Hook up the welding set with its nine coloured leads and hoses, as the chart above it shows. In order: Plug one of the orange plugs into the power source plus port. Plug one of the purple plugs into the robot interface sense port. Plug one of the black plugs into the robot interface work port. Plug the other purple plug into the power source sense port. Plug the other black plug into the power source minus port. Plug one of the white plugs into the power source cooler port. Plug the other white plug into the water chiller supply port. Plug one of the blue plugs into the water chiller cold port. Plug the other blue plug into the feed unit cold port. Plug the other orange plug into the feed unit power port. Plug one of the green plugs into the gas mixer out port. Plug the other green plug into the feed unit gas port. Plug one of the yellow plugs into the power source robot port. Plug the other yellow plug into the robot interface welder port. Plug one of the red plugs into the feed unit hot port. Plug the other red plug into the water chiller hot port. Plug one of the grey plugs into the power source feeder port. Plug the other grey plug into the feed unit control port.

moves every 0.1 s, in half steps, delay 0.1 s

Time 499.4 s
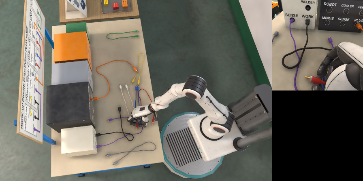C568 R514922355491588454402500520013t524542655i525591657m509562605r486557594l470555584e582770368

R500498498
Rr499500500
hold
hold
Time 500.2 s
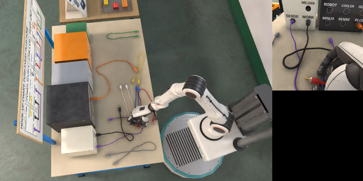C568 R514921355491587451402500519012t524543655i525590657m509562605r485557594l470555584e582770369

R500498498496498501500i500494500r501500500
Rt500502500
Rt500502500
R502498500t500503500i500498499
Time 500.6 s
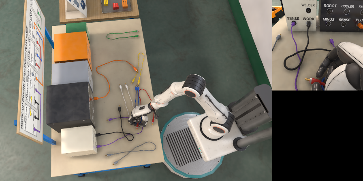C568 R513921355491585449402500518004t524548655i525584657m509561605r486557594l470555584e582771371

Rt500503500i501494499
Rt500504500
Rt500504500i501495500
Rt500500499i500499500
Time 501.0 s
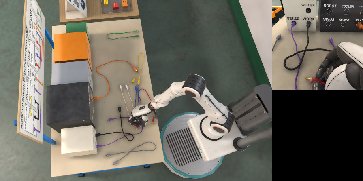C568 R513921355491585449402500518000t524550655i526580657m509561605r486557594l470555584e582771371

Rt501506497i501493497m500500498r499501498l500500499
Rt501512494i502487493m500500495r500500496l500500496
Rt502517492i503483491r500500496l501500496
Rm500500495r500500496l501501496
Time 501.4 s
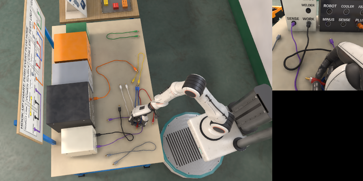C568 R513921355491585449402500518000t525550655i526580657m509562602r486557591l470556582e582771371

R502496498t502518491m500500495r500500496l501501496
R502492498i504483490r500500496
R502484498m500500496r500501496l500501497
R500474500t502518491m500500496r500501496l500501497
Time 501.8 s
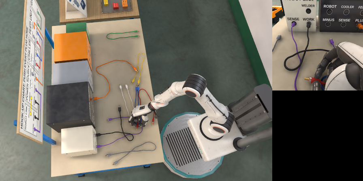C568 R514920355491585449402500518000t525551655i533578658m509562596r486557586l470557578e583771371

R500464500t501513494i495491495m500500496r499501496l500501497
R502460500i494493497m500500496r499501496l500501497
R502500500t503511495i497491495m500501497
Rt504512494i502488493m500502498r500502498l500501498
